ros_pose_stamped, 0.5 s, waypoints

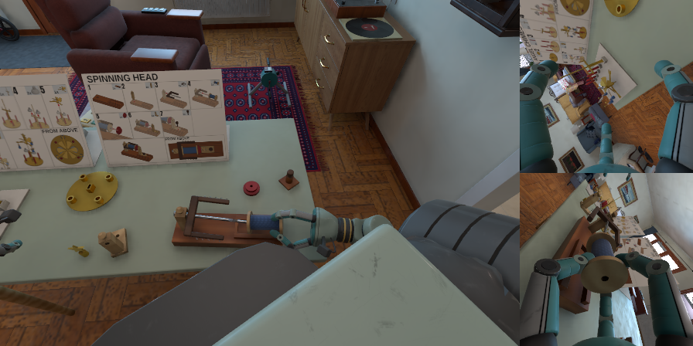R 306 -229 859, 67 74 -6, 66 -56 51, 31, tips 0 -26 145, 19 9 144, -20 11 145. L 574 324 978, 75 15 -64, -53 -45 -72, 138, tips 0 77 147, 67 -38 146, -67 -38 147. Base. Head -32 52. Camera 86 -40 1429, 52 -33 -79, -54 -84 0
right_pose: {position: {x: 0.3064, y: -0.2290, z: 0.8591}, orientation: {x: -0.566, y: -0.460, z: -0.677, w: 0.102}}
right_gripper: {position: 0.0306}
right_thumb: {thumb_x: 0.0000, thumb_y: -0.0262, thumb_z: 0.1451}
right_index: {index_x: 0.0186, index_y: 0.0095, index_z: 0.1441}
right_middle: {middle_x: -0.0202, middle_y: 0.0106, middle_z: 0.1448}
left_pose: {position: {x: 0.5737, y: 0.3235, z: 0.9782}, orientation: {x: -0.789, y: 0.446, z: -0.320, w: 0.275}}
left_gripper: {position: 0.1376}
left_thumb: {thumb_x: 0.0000, thumb_y: 0.0768, thumb_z: 0.1465}
left_index: {index_x: 0.0666, index_y: -0.0384, index_z: 0.1465}
left_middle: {middle_x: -0.0665, middle_y: -0.0381, middle_z: 0.1470}
base: {forward: 0.0000, left: 0.0000, turn_left: 0.000}
head: {pan: -0.566, tilt: 0.908}

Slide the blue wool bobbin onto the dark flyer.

right_pose: {position: {x: 0.3124, y: -0.2205, z: 0.8626}, orientation: {x: -0.549, y: -0.445, z: -0.700, w: 0.106}}
right_gripper: {position: 0.0159}
right_thumb: {thumb_x: 0.0000, thumb_y: -0.0113, thumb_z: 0.1391}
right_index: {index_x: 0.0106, index_y: 0.0015, index_z: 0.1401}
right_middle: {middle_x: -0.0108, middle_y: 0.0002, middle_z: 0.1398}
left_pose: {position: {x: 0.5739, y: 0.3229, z: 0.9784}, orientation: {x: -0.789, y: 0.446, z: -0.320, w: 0.275}}
left_gripper: {position: 0.1380}
left_thumb: {thumb_x: 0.0000, thumb_y: 0.0778, thumb_z: 0.1463}
left_index: {index_x: 0.0661, index_y: -0.0381, index_z: 0.1471}
left_middle: {middle_x: -0.0662, middle_y: -0.0383, middle_z: 0.1469}
base: {forward: 0.0002, left: -0.0002, turn_left: 0.001}
